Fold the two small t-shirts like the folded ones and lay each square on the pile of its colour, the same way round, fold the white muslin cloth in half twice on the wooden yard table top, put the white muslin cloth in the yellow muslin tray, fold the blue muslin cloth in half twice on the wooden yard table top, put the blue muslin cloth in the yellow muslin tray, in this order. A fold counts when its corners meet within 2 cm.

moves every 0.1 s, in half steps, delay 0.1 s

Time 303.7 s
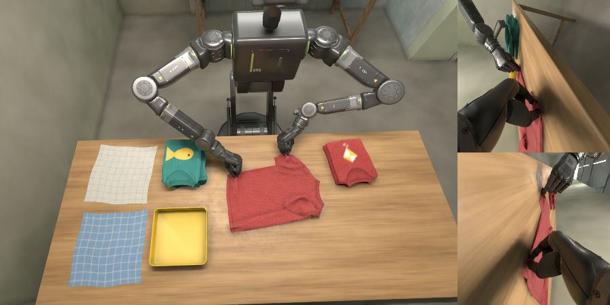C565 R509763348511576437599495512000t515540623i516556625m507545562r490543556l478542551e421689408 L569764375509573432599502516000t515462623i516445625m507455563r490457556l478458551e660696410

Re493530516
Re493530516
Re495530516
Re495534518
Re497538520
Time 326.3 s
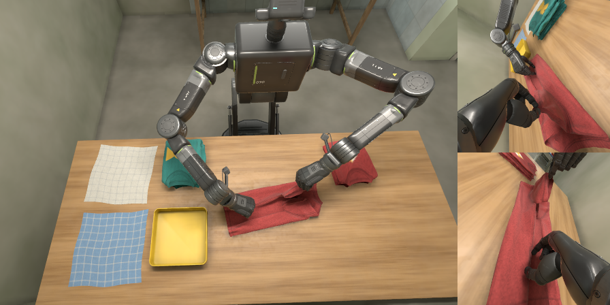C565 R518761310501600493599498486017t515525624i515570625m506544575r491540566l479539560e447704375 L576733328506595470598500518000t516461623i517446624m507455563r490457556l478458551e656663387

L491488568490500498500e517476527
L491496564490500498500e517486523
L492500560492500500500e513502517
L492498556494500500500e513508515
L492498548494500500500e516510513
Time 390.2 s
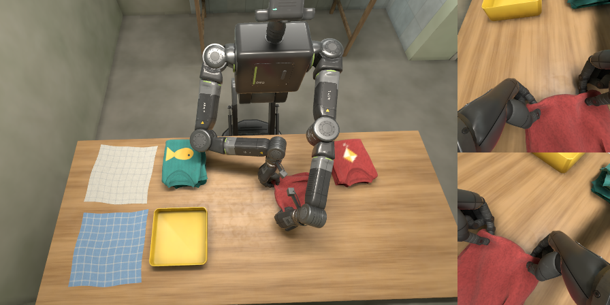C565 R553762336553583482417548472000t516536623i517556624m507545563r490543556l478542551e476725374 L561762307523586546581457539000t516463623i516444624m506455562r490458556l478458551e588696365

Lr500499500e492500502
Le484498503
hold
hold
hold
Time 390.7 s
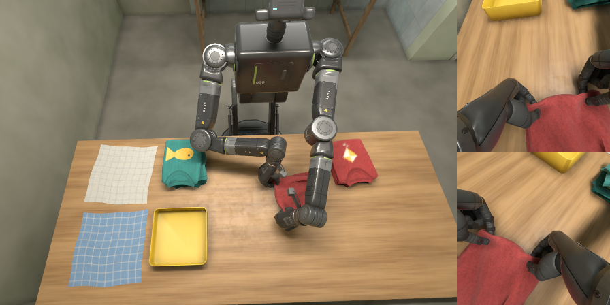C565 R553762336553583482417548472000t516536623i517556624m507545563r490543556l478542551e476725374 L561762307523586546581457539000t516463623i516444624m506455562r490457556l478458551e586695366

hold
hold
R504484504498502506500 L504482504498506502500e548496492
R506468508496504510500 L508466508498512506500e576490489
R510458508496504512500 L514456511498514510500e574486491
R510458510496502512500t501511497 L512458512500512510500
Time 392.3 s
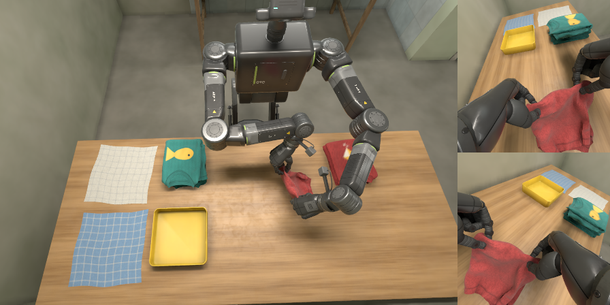C565 R558732341530592474408520465000t516537623i517556624m507545563r490543556l478542551e491689360 L570731313505592538592481535000t516462623i516443624m506455562r490457556l478458551e626686367

R506436508495480514500e514414503 L523438521496482512500i502510497
R502436508496480512500e508404508 L521436521496480512500
R494436508494476510500e495400514 L521436523496476512500t501490497
R490438506494472510500e483406519 L521438523494472510500
R488438504496470508500e477418521 L519440525494468508500i501511496
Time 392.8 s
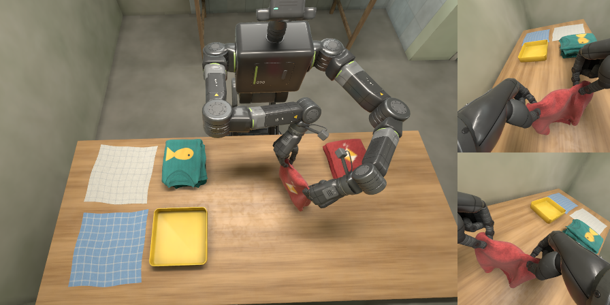C565 R559715343524594474416507447000t516537623i517556624m507545563r490543556l478542551e493665361 L575715318487594533585493553000t516462623i517443625m506455562r490457556l478458551e644683375

R486444505496468508500e467428523 L517446527496468508500t501490497
R484450503494466506500e459444520 L511448526496466508500
R484460501494466506500 L505460528496468506500
R482462499494468506500 L499464526494470504500t501490497
R478466497496470504500 L497468526496470504500
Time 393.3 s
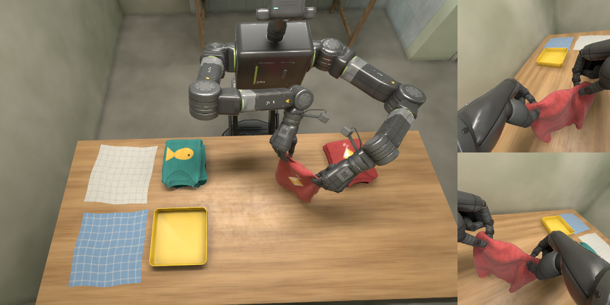C565 R556703343525594477435499424000t517538623i517556624m507545563r490543556l478542551e484648366 L579702324473594522566501575000t515462623i516443625m506455562r490457556l478458551e658678386

R478470497496470502500 L497468526496468504500t502490497e527476531
R476472497494470502500 L497472528496470504500i502512496
R476478497494470502500 L495476526496472502500
R476482495496472502500 L493482524496472502500t502489497
R478488495496474502500 L491488522494472502500t502489496
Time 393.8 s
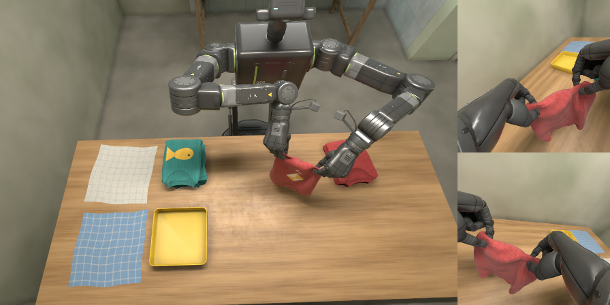C565 R550696342529594480458494409000t517538623i517556624m507545563r490543556l478542551e470646369 L578696330466594509543506590000t514461623i516443625m506455562r490457556l478458551e664673393

R478492495494476502500 L491494522494474502500i502513495
R480496495494476502500e456524506 L491494522496476502500
R480498495496478502500e456526506 L489496520496478502500
R480500493496480500500e460520510 L487498518496480500500
R480498493494480500500e459514514 L485498515496480500500
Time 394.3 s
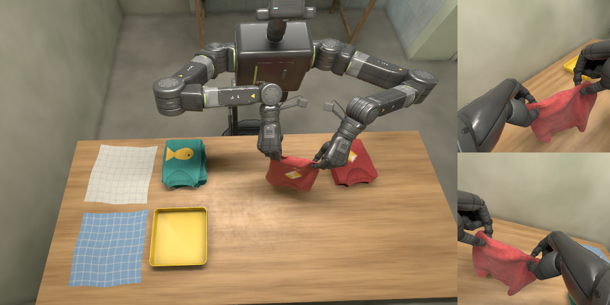C565 R545695340531594483479489403000t517538623i517556624m507545563r490543556l478542551e458651372 L576695334464593497521512597000t514461623i516443625m506455562r490457556l478458551e666671396

R482498495494480500500 L485498515496482500500
R484498495496482500500 L483498515496484500500
R484498493496484500500 L485500513496484500500
R484498493496484500500 L486498511496484500500
R484498495496484500500 L483498513496484500500
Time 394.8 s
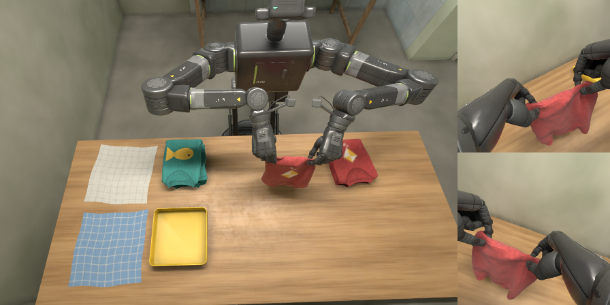C565 R541695338533593484495485401000t517538623i517556624m507545563r490543556l478542551e448655375 L572695337465593488505515599000t513461623i516443625m506455562r490457556l478458551e664669394

R486498495496486500500 L485498513496486500500
R492496498496492500500 L490498508496490500500
L496496504
R500498502
hold
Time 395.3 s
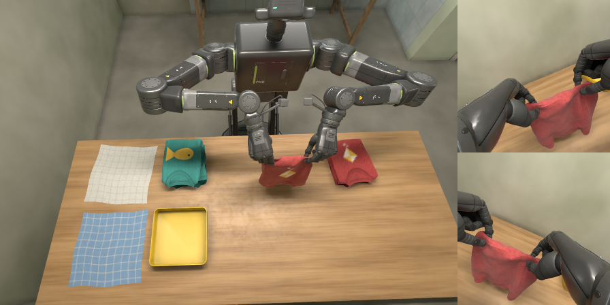C565 R539695337534593485503483402000t517538623i517556624m507545563r490543556l478542551e443657378 L570695338466592482496518598000t513461623i516443625m506455562r490457556l478458551e661667391

hold
hold
hold
B498505501
B495514503
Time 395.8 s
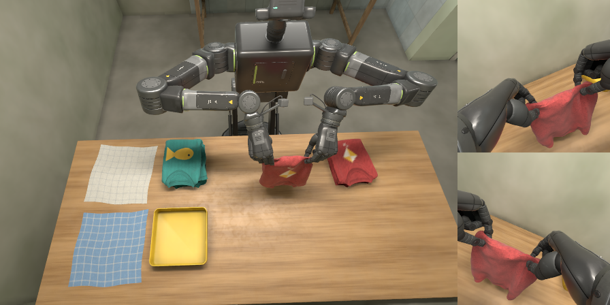C565 R539695337534593485503483402000t517538623i517556624m507545563r490543556l478542551e443657378 L570695338466592482496518598000t513461623i516443625m506455562r490457556l478458551e661667391

B491525505
B488534507
B484543509
B482550511
B479556512
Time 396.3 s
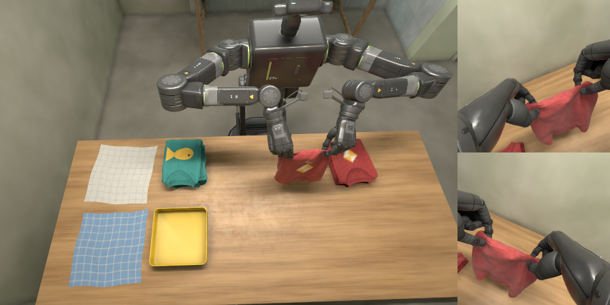C565 R559695344535593486505483402000t517538623i517556624m507545563r490543556l478542551e459657381 L589694346467592481494518598000t513461623i516443625m506455562r490457556l478458551e677667400

B478558513
B477562514
B477562513
B477563513
B478559513
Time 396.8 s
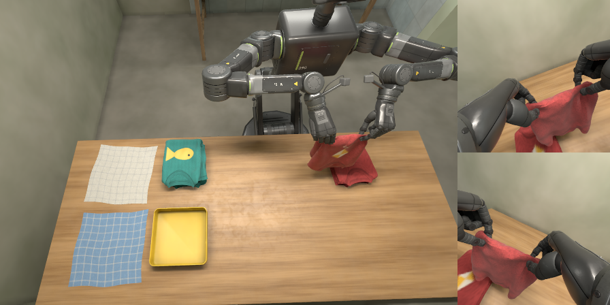C565 R596695358535593487510483402000t517538623i517556624m507545563r490543556l478542551e493657391 L626694362468592480489518598000t513461623i516443625m506455562r490457556l478458551e710667419

B479555512
B482548510
B485542509
B488534508
B491523505
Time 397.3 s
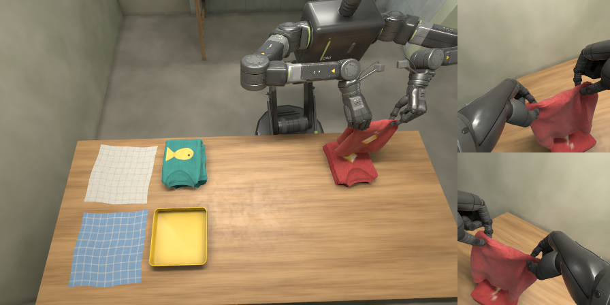C565 R626695372536593488514482403000t517538623i517556624m507545563r490543556l478542551e523657400 L657694376468592478485518597000t513461623i516443625m506455562r490457556l478458551e739667437

B495514503
hold
hold
hold
R500498502500498500500
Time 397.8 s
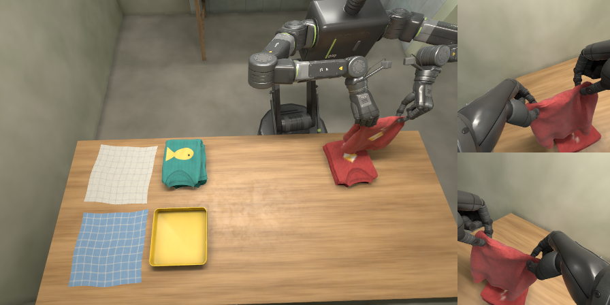C565 R631695374536593489515483403000t517538623i517556624m507545563r490543556l478542551e530658403 L661694379469592478484518597000t513461623i516443625m506455562r490457556l478458551e746667442

hold
hold
hold
hold
R498498502 L498498502
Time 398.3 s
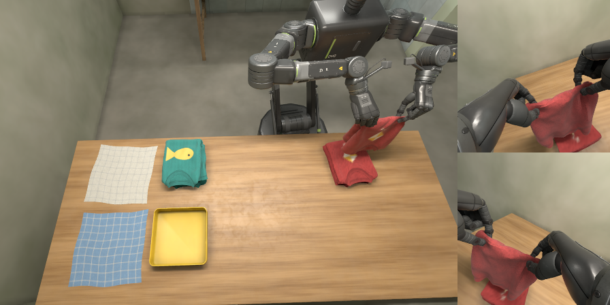C565 R631695374536593489516483403000t517538623i517556624m507545563r490543556l478542551e530657403 L662694379469592478484518597000t513461623i516443625m506455562r490457556l478458551e746667442

hold
hold
hold
hold
hold
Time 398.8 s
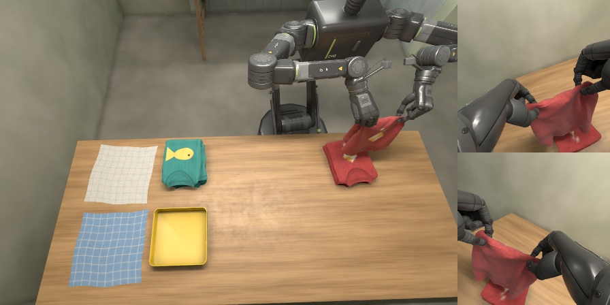C565 R631695374536593489516483403000t517538623i517556624m507545563r490543556l478542551e530657403 L662695379469592478484518597000t513461623i516443625m506455562r490457556l478458551e746667442

hold
hold
hold
hold
hold
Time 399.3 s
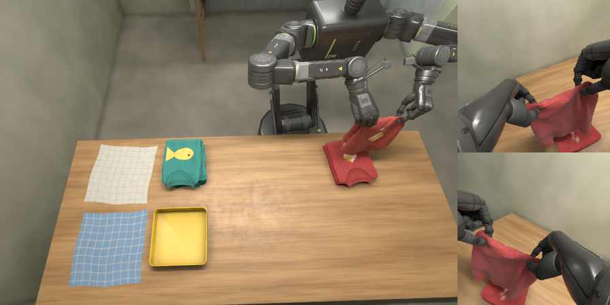C565 R631695374536593489516483403000t517538623i517556624m507545563r490543556l478542551e530657403 L662695379469592478484518597000t513461623i516443625m506455562r490457556l478458551e746667442

R498498488 L500498488
R499498471 L499498471
R498500463498500500500 L498500463498500500500
R500500464 L498500463
R500500464 L500502464
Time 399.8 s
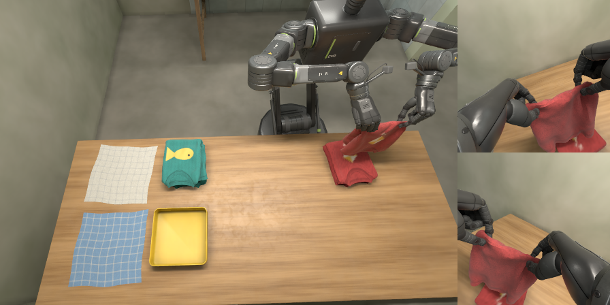C565 R631695368536593489516482403000t517538623i517556624m507545563r490543556l478542551e530659402 L662695372469592478485518597000t513461623i516443625m506455562r490457556l478458551e745668440

R500500464498500498500 L500502464498500500500
R498502463 L500502462
R498502461496500499500e507502497 L501502460498500500500
R499502459 L501504460
R501502458 L501504458498500500500e486502484
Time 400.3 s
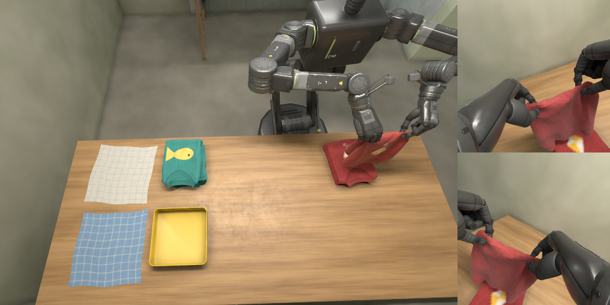C565 R631696357536592487516481403000t517538623i517556624m507545563r490543556l478542551e531661401 L662696362469592477485519597000t513461623i516443625m506455562r490457556l478458551e742670436

R501504456498502500500 L499504455e484496483
R501506454 L500504453496500499500e483502481
R500506451496500499500 L502506452e481510479
R501508445 L503510446e481510479
R502506439496500497500 L502508439496500499500
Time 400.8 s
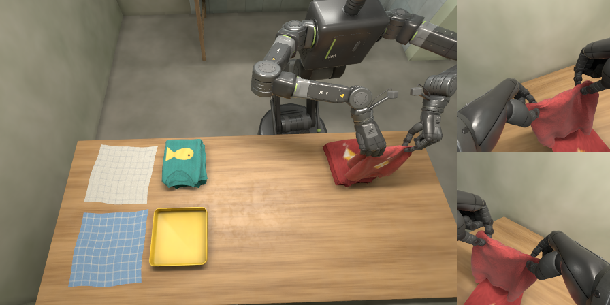C565 R631698344536592486515479403000t517538623i517556624m507545563r490543556l478542551e534663399 L662698349469592476485520597000t513461623i516443625m506455562r490457556l478458551e737671431

R502514438 L502514436496498499500
R500516435496500499500 L500516435496498499500
R502518439496500499500 L500516439496500499500
R500522449496500499500 L502522450496500499500
R502530462496500499500e515514492 L502528462
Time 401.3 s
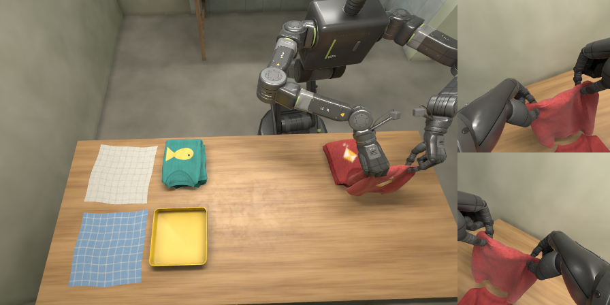C565 R632703327537591484515477404000t517538623i517556624m507545563r490543556l478542551e539667396 L662703331470592474485523596000t513461623i516443625m506455562r490457556l478458551e730674424

R500544476 L502544478e491522492
R499554492 L501554492e495526495
R498544512 L498544512496500501500e507522505
R495524530496502499500 L495526532
R491510557494500499500 L491510557494500499500
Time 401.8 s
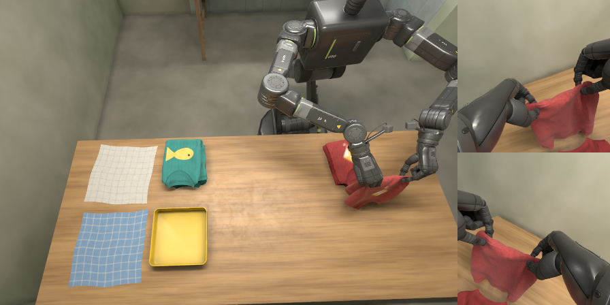C565 R632714323537591483515476404000t517538623i517556624m507545563r490543556l478542551e541672395 L662714328470591472485525596000t513461623i516443625m506455562r490457556l478458551e728679422

R487504577494500499500 L488504575494500499500
R487506579494500499500 L487504579494500499500
R490508573494500499500 L488510575494500499500
R491512567494500499500e471512514 L489512567494500499500e523510522
R489516565494500499500e471512514 L489514565494500499500
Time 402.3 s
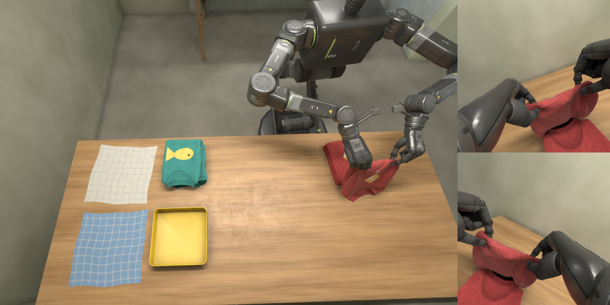C565 R629717341538589477515470406000t517538623i517556624m507545563r490543556l478542551e532676398 L659717346470589467485530594000t513461623i516443625m506455562r490457556l478458551e736683429

R490516563492500499500e476518512 L490516561492500499500
R490518561490498498500e482522511 L490520561492500499500
R491522557490498498500 L491524557490500498500
R491528553490500498500 L491528555488500496500
R492532551490500498500 L492532551488500496500
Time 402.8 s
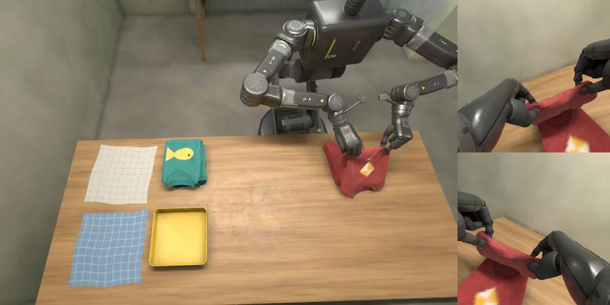C565 R626722357539587470514462409000t517538623i517556624m507545563r490543556l478542551e525681402 L657722362472587459485538591000t513461623i516443625m506455562r490457556l478458551e740688434

R494534550490500498500 L492532547490500498500
R493532543490500498500 L493532543490500498500
R494534539490500498500e497532506 L494534539490500498500e502530512
R494534536490500498500e499530506 L494534538490500498500e500528510
R496534534490500498500e501532506 L495534534490500498500
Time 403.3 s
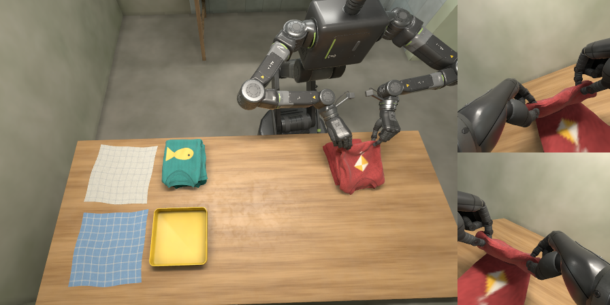C565 R625731368541583462514453413000t517538623i517556624m507545563r490543556l478542551e523691404 L655731373473583451486547587000t513460623i516443625m506455562r490457556l478458551e742697438

R495534532490500498500 L495534532492500499500
R497534532492500499500 L495534530492500499500
R495534528492500499500 L494534527492500499500
R496532524492500499500 L496534524492500499500
R496532522492500499500 L496532522492500499500
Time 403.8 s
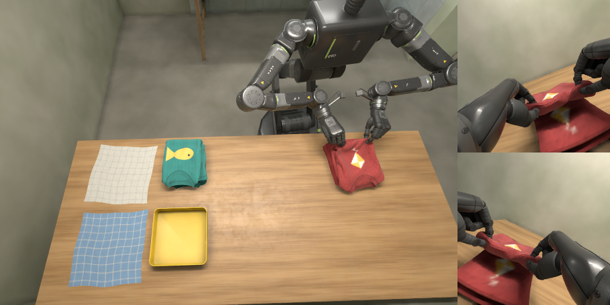C565 R624740375542579455513446417000t517538623i517556624m507545563r490543556l478542551e523700406 L654740380474579445487554583000t513460623i516443625m506455562r490457556l478458551e741706441

R497534520492500499500e503528507 L497532520492500499500
R497534520492500499500e505526507 L497532520490500498500
R497530518492500499500e505526507 L497532516492500499500
R498518512494500499500 L498520510
L499506506498500500500
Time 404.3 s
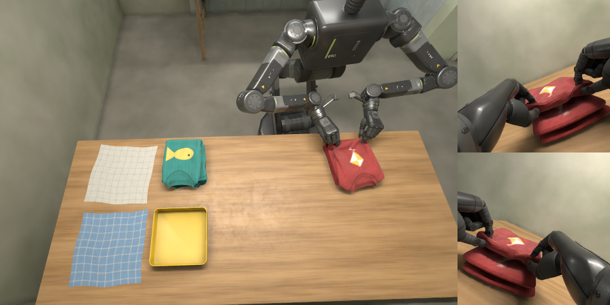C565 R623749380543575450512440421000t517538623i517556624m507545563r490543556l478542551e524708408 L654749384475576439487560579000t513460623i516443625m506455562r490457556l478458551e740714444

L500498502
hold
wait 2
R502498500 L500498500
hold
hold
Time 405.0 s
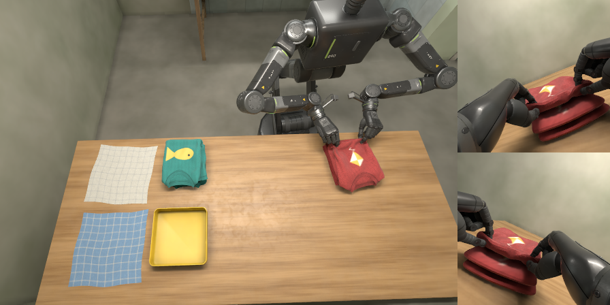C565 R623749380543575449512440421000t517538623i517556624m507545563r490543556l478542551e525709409 L653749384475575439488560579000t513460623i516443625m506455562r490457556l478458551e740715444

R500500500 L500498500
hold
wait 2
R497500506 L499500504
R496502510498500500500 L496504510498500500500
R494506513 L493506515e496506499
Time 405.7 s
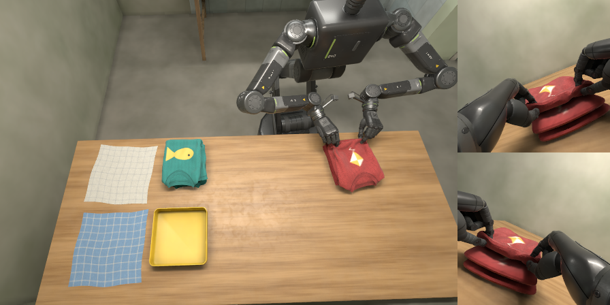C565 R623750380543575449512440421000t517538623i517556624m507545563r490543556l478542551e525709409 L653750385475575439488560579000t513460623i516443625m506455562r490457556l478458551e739715444

R493508517498500500500 L493508517496500499500e494506497
R493510517 L493510517e496510501
R493510515 L493512515
R496510513 L494508511
R496510510 L496506510
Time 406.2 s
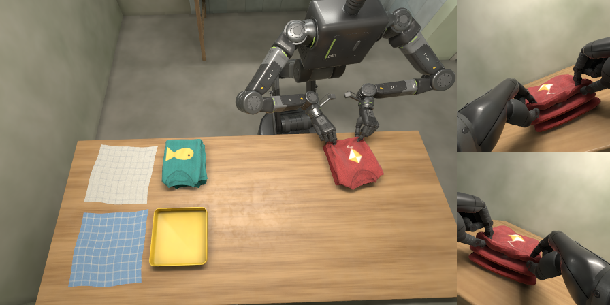C565 R621752384543574448512438422000t517538623i517557624m507545563r490543556l478542551e524711410 L652752388476574437488562578000t513460623i516443625m506455562r490457556l478458551e738717445

R499506506
hold
L500502500
hold
Ri501489497 Lt503490497
Rt500508497i501490497 Lt503493498i502510497m500500502r500501502l500501501
R500500502t500507497i501491497 L500500500t502501500i500502499m500501507r500501503l501502505
Rt500504498i501494498m500500502r500499502l500499501 L500498500t502508501i500495500m500500507r500502508
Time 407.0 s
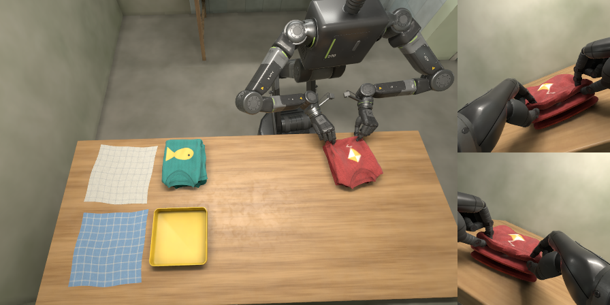C565 R621753385543574448512438422000t516538623i516557625m507545563r490543556l478542551e524712411 L651753389476574437488562578000t513460623i516443625m506455563r490457556l478459551e738718445

Rt499498500i500501500m500499507r500499504l500499503 Lt502509502i499495500m500501509r500502507l501501506
R500500500t499494501i499505501m499499510r501497507l501497506 Lt502510502i499495500
Rt499494501i499505501r500498507l501498507 Lt501509502r500500502l500501502
Rt499493501m500500505r500499505 Lt501510502i500499500r500500502l500500502
Rt499491501i499504500r500500502 Lt500513502i500498500l500500501
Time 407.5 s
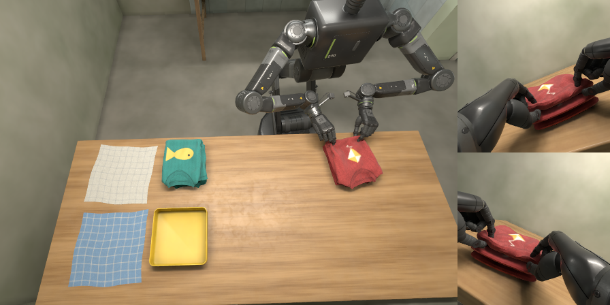C565 R621752385543574448512438422002t515535623i516562625m506543572r490540563l479539557e523712411 L652752389476574437488562578003t516465623i515437625m507457574r490460565l479461559e738718445

Rt499489502i499505500r500500502 Lt500514501
Rt499489502 L500500502t499514501
Rt500489502i500503500
Rt500487502i500502500 Lt499515501i500497500
Rt500486501 Lt498514502
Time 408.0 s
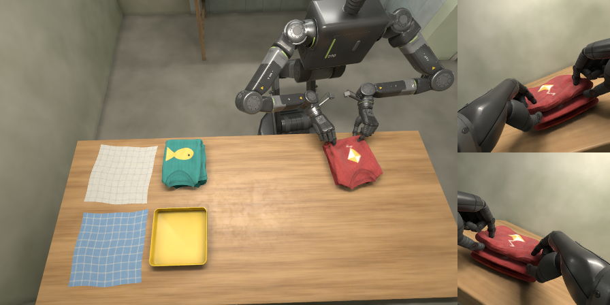C565 R621752385543574448512438422009t515531624i515567626m507543574r490540566l479539559e523712411 L651752389476574437488562577010t516471623i515435625m507457574r490460566l478461560e738718445

Rt500485501 Lt498514502
R502502502 Lt498514502
Rt499484501i500502500 Lt498516501i499497500
Rt499484501 L500504502t498516501
Rt499483501i500503500 Lt498518501i500497500
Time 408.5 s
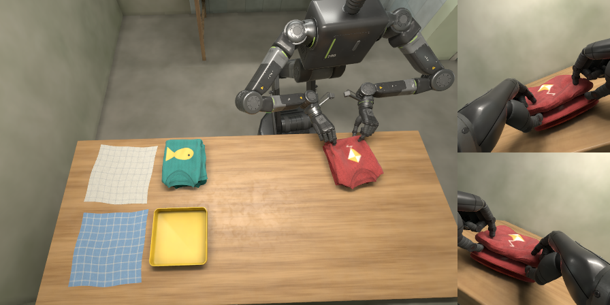C565 R621752385543574448512438422015t515526624i515569626m507543574r490540566l479539559e523712411 L651752389476574437488562577015t516474624i515432625m507457574r490460566l478461560e738718445

R500504502t499484501 Li500498500
Rt499486501i500502500 Lt498515501i500498500
R500498500t500505500i500501500
Rt501510500 L500508502
Rt501511500
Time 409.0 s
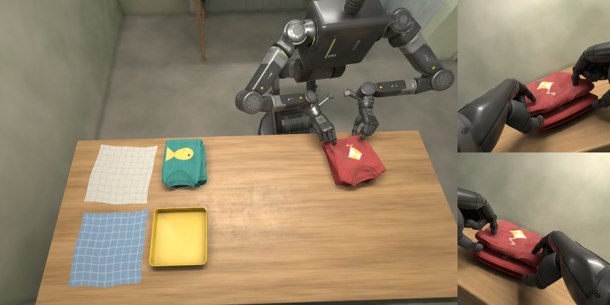C565 R621752385543574448512439422033t514510625i515572626m507543574r490540566l479539559e523712411 L651751389475574437488562577021t516478624i515428625m507457574r490460566l478461560e738718445

Lt497516501
Lt497517501
hold
hold
Lt497517501
R498498502 L504510503t497518501
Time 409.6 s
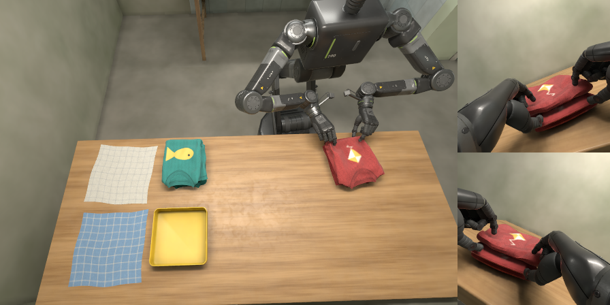C565 R621752385543574448512439422022t515521625i515572626m507543574r490540566l479539559e523712411 L651751390475573437488562577020t515477624i515428625m507457574r490460566l478461560e738718445

R493498503 L509510508
R485498506t500499500i500501500 L518508513t496519500i500499500
R477498506 L526508516t495520500
R469496505 L532498513500500500500t498504499
R457494501502500500500e460470522 L540492513502500500500t502489500e536468530
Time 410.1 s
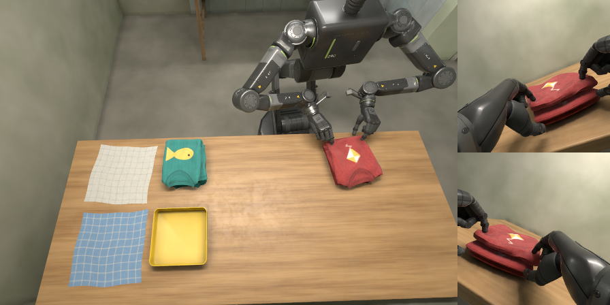C565 R617752386543574448512439422023t515520625i515573626m507543574r490540566l479539559e520711413 L655752392476574437488562578039t512495625i515427625m507457574r490460566l478461560e741717448

R450490494506500501500 L549488508506500501500t503485500e541456535
R450482486510500502500 L552482502512500502500t502489500e545448538
R459476479516500503500 L549476496516500503500
R476468472518500503500 L536468488518500503500
R489462468520500503500t500501500i500499500 L528462478520500503500
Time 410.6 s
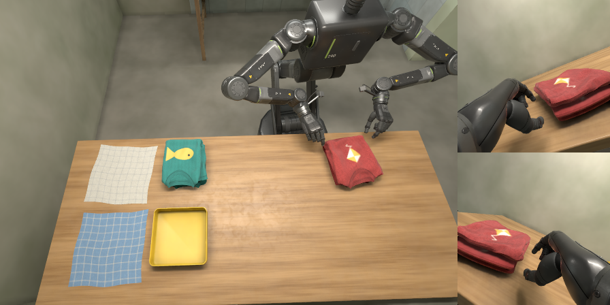C565 R606748383542579455513446417023t515520625i515573626m507543574r490540566l479539559e508701420 L668748393475579445487554583024t515480625i515427625m507457574r490460566l478461560e751707457

R496458465520500503500 L519458471520500503500t500495499i500505499m500500499r500500499l501500499
R496458465520500503500 L514458466520500503500t500499500i500501500m500500501r500500499l501500500
R497460469518500503500 L509460467518500503500m500500501r500501500
R500466474514500502500 L507464471514500502500r500500501e502460486
R502472478512500504500 L504472478512500502500e498466486
